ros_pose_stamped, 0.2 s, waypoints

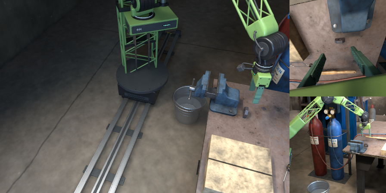R 1010 239 139, 11 3 -99, -89 45 -9, 76. Base. Camera 1519 -404 841, -66 19 -73, 28 96 -1
pose: {position: {x: 1.0095, y: 0.2393, z: 0.1386}, orientation: {x: -0.523, y: 0.850, z: -0.017, w: 0.057}}
gripper: {position: 0.0764}
base: {forward: 0.0000, left: 0.0000, turn_left: 0.000}

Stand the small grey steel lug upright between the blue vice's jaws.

pose: {position: {x: 1.0087, y: 0.2404, z: 0.1009}, orientation: {x: -0.470, y: 0.883, z: 0.001, w: 0.000}}
base: {forward: 0.0001, left: 0.0000, turn_left: 0.000}
